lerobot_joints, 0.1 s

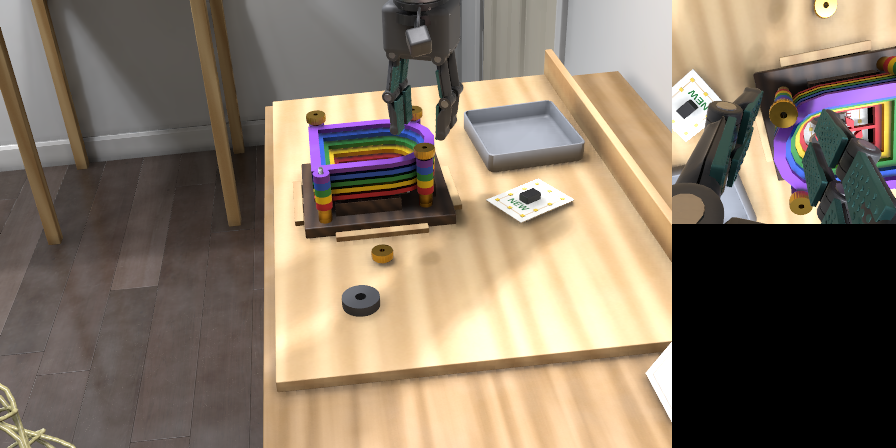R joints 152 15 10 95 -21 -61 152, 760 -266 158, -1 0 -100, -66 75 0, 46. Torso joints 480. Camera 277 -1130 640, 32 78 -54, 90 -42 -8
{"j1.pos": 152.4, "j2.pos": 15.1, "j3.pos": 10.2, "j4.pos": 95.4, "j5.pos": -20.9, "j6.pos": -60.8, "j7.pos": 151.7, "grip.pos": 41, "t1.pos": 479.5}

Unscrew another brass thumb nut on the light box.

{"j1.pos": 152.4, "j2.pos": 15.1, "j3.pos": 10.1, "j4.pos": 95.4, "j5.pos": -20.9, "j6.pos": -60.9, "j7.pos": 151.5, "grip.pos": 41, "t1.pos": 479.4}
